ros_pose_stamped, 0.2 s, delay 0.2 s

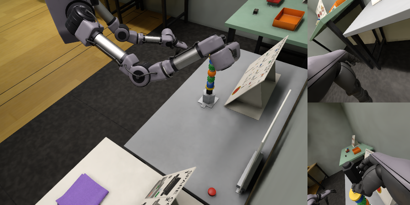R 626 -380 1094, -7 85 -53, 100 9 1, 28, tips 15 24 124, 22 67 125, 5 66 125, -12 43 55, -28 40 51. L 612 171 668, 0 0 -100, -100 0 0, 96, tips 15 12 123, 26 -105 124, 5 -106 125, -16 -106 122, -40 -102 103. Base. Camera 194 -1187 1705, 8 68 -73, 97 -21 -8
right_pose: {position: {x: 0.6264, y: -0.3802, z: 1.0938}, orientation: {x: -0.588, y: -0.646, z: -0.332, w: 0.356}}
right_gripper: {position: 0.0277}
right_thumb: {thumb_x: 0.0149, thumb_y: 0.0239, thumb_z: 0.1240}
right_index: {index_x: 0.0223, index_y: 0.0671, index_z: 0.1251}
right_middle: {middle_x: 0.0050, middle_y: 0.0661, middle_z: 0.1246}
right_ring: {ring_x: -0.0118, ring_y: 0.0432, ring_z: 0.0554}
right_little: {little_x: -0.0277, little_y: 0.0400, little_z: 0.0507}
left_pose: {position: {x: 0.6124, y: 0.1714, z: 0.6680}, orientation: {x: 0.707, y: -0.707, z: 0.000, w: 0.000}}
left_gripper: {position: 0.0960}
left_thumb: {thumb_x: 0.0150, thumb_y: 0.0120, thumb_z: 0.1231}
left_index: {index_x: 0.0259, index_y: -0.1054, index_z: 0.1244}
left_middle: {middle_x: 0.0050, middle_y: -0.1062, middle_z: 0.1253}
left_ring: {ring_x: -0.0161, ring_y: -0.1063, ring_z: 0.1217}
left_little: {little_x: -0.0397, little_y: -0.1020, little_z: 0.1032}
base: {forward: 0.0000, left: 0.0000, turn_left: 0.000}

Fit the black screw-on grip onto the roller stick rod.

right_pose: {position: {x: 0.6129, y: -0.3535, z: 1.0915}, orientation: {x: -0.586, y: -0.646, z: -0.335, w: 0.357}}
right_gripper: {position: 0.0129}
right_thumb: {thumb_x: 0.0168, thumb_y: 0.0425, thumb_z: 0.1193}
right_index: {index_x: 0.0213, index_y: 0.0580, index_z: 0.1225}
right_middle: {middle_x: 0.0050, middle_y: 0.0588, middle_z: 0.1221}
right_ring: {ring_x: -0.0116, ring_y: 0.0433, ring_z: 0.0555}
right_little: {little_x: -0.0275, little_y: 0.0399, little_z: 0.0510}
left_pose: {position: {x: 0.6127, y: 0.1714, z: 0.6678}, orientation: {x: 0.707, y: -0.707, z: 0.000, w: 0.000}}
